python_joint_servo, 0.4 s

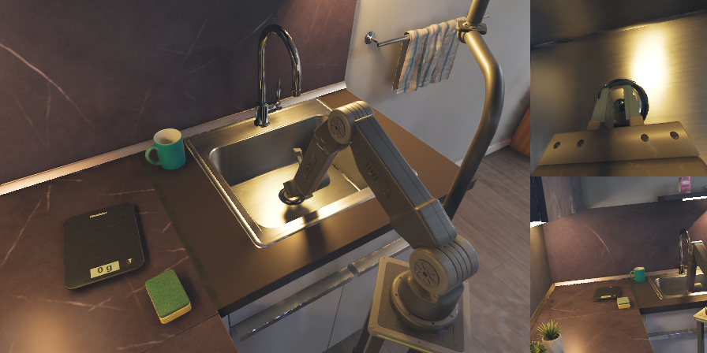R joints 39 59 101 0 -23 0, 394 -386 34, 53 -43 -73, -63 -77 0, 18. Camera 166 493 899, 26 -70 -67, -94 -34 0
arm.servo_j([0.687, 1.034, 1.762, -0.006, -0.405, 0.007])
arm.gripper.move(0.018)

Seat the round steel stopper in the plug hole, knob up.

arm.gripper.move(0.043)
